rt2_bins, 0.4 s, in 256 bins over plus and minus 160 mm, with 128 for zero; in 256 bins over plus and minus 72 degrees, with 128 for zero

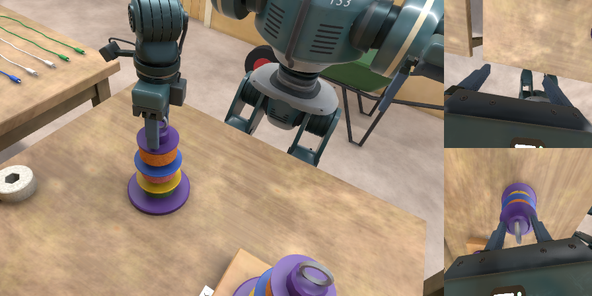R 501 -114 188, 2 0 -100, -92 -39 -1, 53. L 303 280 303, 0 0 -100, 0 -100 0, 110. Base. Camera 814 147 567, -65 -27 -71, -50 86 14

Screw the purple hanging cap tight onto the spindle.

0 128 128 128 127 128 210 133 128 128 128 128 128 128 0 128 128 128
